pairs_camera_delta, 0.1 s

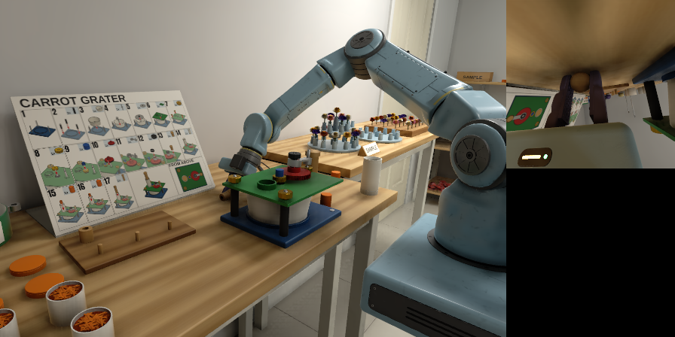R -51 66 895, -39 90 -19, 75 19 -64, 22. Camera 328, 2 -96 -28

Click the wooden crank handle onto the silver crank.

position x=+8 y=-25 z=-10 rotation rx=+2.8 ry=+0.7 rz=-2.2 grip=-10
